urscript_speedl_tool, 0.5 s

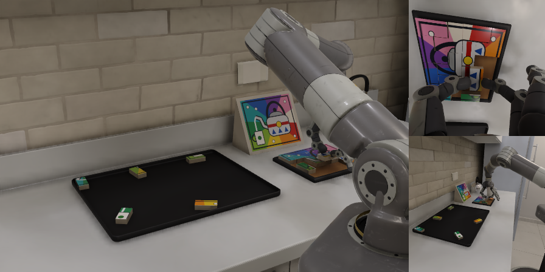R 357 515 1307, 1 100 -4, 54 -4 -84, 19, tips 0 -23 158, 30 110 168, 0 19 160, -30 110 168. Base. Camera 562, 0 33 94, 100 1 0

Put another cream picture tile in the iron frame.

speedl(in_tool([0.034, 0.015, 0.009, 0.00, -0.01, 0.13]), a=5)
rq_move(248)
set_thumb([0.000, 0.000, 0.000])
set_index([0.000, 0.000, 0.000])
set_middle([0.000, 0.000, 0.000])
set_ring([0.000, 0.000, 0.000])
set_base([0.000, 0.000, 0.000])
